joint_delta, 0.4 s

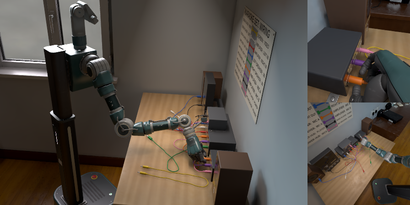R joints 3 30 39 80 -22 -77 112, 337 -720 816, 38 -43 -82, -75 -66 0, 13, tips 17 27 107, 17 67 108, 6 43 72, -10 41 62, -22 40 56. Torso joints 709. Base. Camera -665 -1442 1767, 59 67 -46, 76 -65 2

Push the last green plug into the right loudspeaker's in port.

R334473561731670510341501t500499499i500501500m500500502r500500504l501500502 B500500499
